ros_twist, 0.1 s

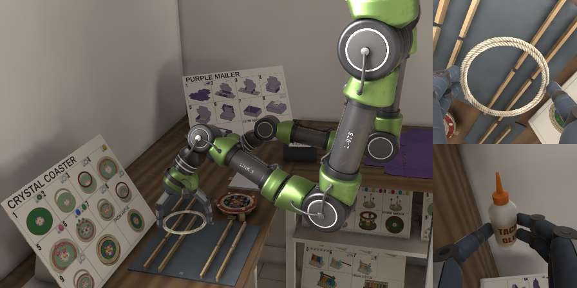R 660 -164 915, 99 14 1, 0 -11 99, 26, tips 0 -22 146, 12 21 146, -12 21 146. L 544 200 858, 0 0 -100, 86 51 0, 113, tips 0 65 145, 12 -65 146, -12 -65 146. Base. Camera -30 1235 1546, 38 -84 -38, -92 -39 -5

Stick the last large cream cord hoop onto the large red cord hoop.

right_twist: {linear: {x: 0.059, y: -0.085, z: -0.009}, angular: {x: 1.10, y: 0.16, z: -0.57}}
right_gripper: {position: 0.011}
right_thumb: {thumb_x: 0.000, thumb_y: 0.000, thumb_z: 0.000}
right_index: {index_x: 0.000, index_y: 0.000, index_z: 0.000}
right_middle: {middle_x: 0.000, middle_y: 0.000, middle_z: 0.000}
left_twist: {linear: {x: -0.083, y: -0.211, z: -0.003}, angular: {x: 0.00, y: 0.00, z: 0.00}}
left_gripper: {position: 0.098}
left_thumb: {thumb_x: 0.000, thumb_y: 0.000, thumb_z: 0.000}
left_index: {index_x: 0.000, index_y: 0.000, index_z: 0.000}
left_middle: {middle_x: 0.000, middle_y: 0.000, middle_z: 0.000}
cmd_vel: {linear: {x: 0.000, y: 0.000}, angular: {z: 0.00}}
